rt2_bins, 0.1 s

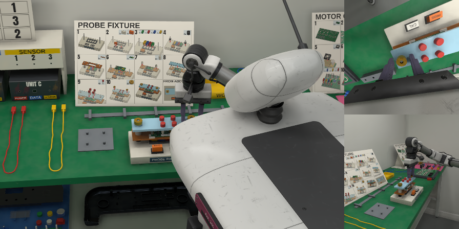R 681 -64 108, 0 0 -100, 37 93 0, 41. Camera -642 568 1205, 74 -32 -60, -37 -93 3

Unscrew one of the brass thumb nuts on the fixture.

0 128 128 128 128 128 105 159
